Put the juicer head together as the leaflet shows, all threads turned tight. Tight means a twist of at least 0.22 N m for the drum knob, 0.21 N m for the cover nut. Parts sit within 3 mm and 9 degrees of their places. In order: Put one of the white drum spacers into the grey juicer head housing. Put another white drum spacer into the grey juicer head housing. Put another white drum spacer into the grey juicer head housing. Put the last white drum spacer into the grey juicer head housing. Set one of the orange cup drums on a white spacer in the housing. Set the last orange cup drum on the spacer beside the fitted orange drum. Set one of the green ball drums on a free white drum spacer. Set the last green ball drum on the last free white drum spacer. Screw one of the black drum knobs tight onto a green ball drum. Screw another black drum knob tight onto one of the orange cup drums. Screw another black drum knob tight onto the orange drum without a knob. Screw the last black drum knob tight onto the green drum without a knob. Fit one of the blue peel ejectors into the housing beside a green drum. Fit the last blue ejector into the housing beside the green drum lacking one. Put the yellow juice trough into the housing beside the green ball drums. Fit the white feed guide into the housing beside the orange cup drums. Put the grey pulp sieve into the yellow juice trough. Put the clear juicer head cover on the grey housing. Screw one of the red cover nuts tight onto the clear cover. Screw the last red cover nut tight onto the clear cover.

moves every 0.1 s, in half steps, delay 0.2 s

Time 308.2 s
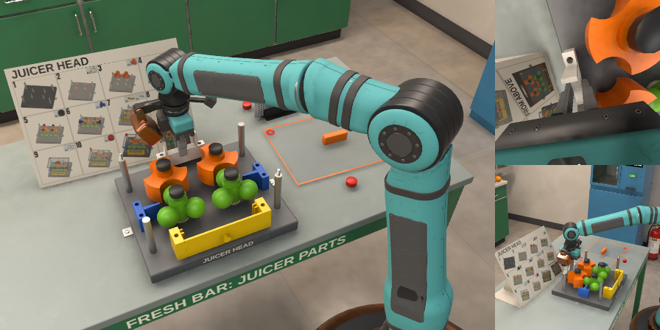C543 R459704483500600500543500410017

R503500499
hold
R503498499500500500500
hold
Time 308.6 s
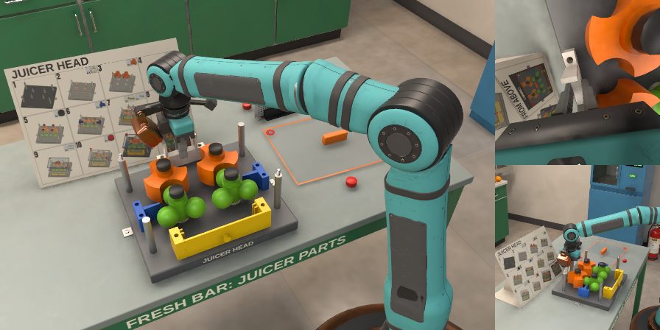C543 R459706483500600500543500410017

hold
R503500499500500500513
hold
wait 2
R503496499
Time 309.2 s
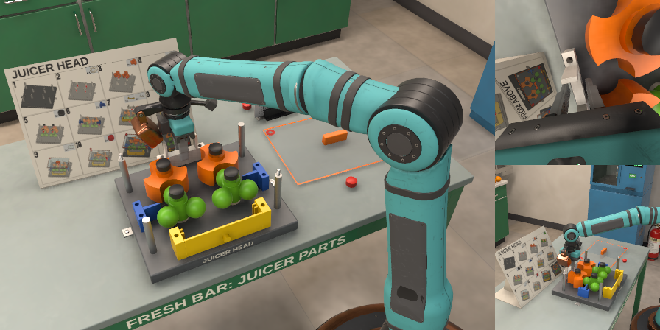C543 R459706483500600500543500410030

hold
R503494499
R503490499
R504476502
R505456503
R512432508
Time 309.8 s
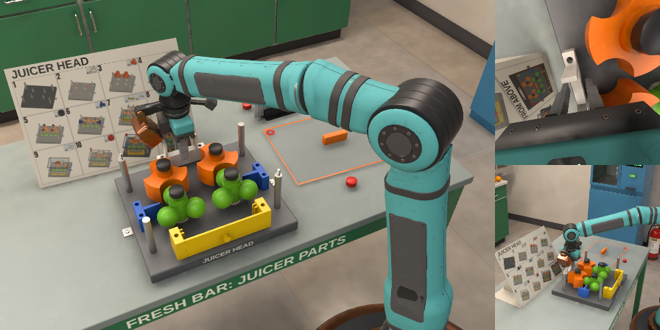C543 R459705483500600500543500410030

R518412513
R532410526500500500496
R547424540
R564452557
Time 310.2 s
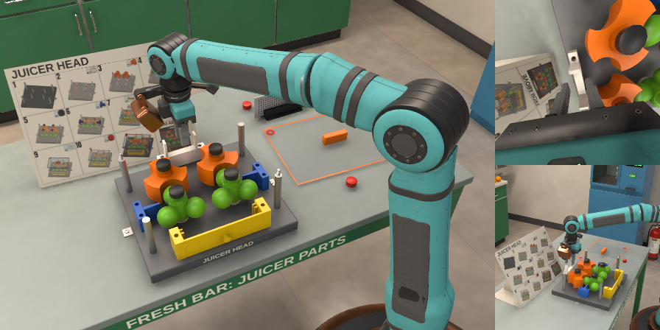C543 R461693485499600500543500410030

R579480571
R592502582
R601512586
R602516589
